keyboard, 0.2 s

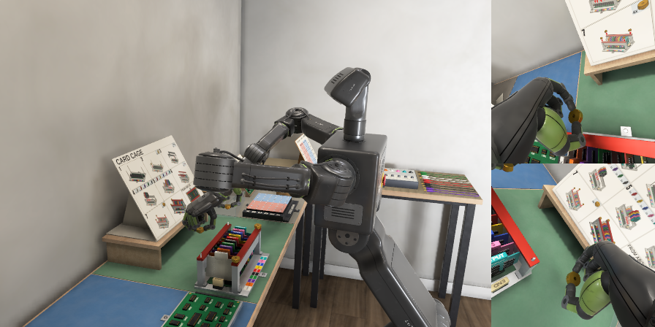R -57 567 1471, 1 100 -1, -98 1 -19, 11, tips 17 28 107, 18 63 109, 6 45 62, -10 43 56, -22 42 51. L -136 555 1232, -1 100 0, 98 1 22, 12, tips 18 -26 108, 20 -60 110, 7 -45 63, -10 -43 56, -22 -42 51. Base. Camera 702, 0 26 97, 100 -2 0

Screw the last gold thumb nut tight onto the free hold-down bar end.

R> x11 L> d1 w1 x12 B -13 20 3.6
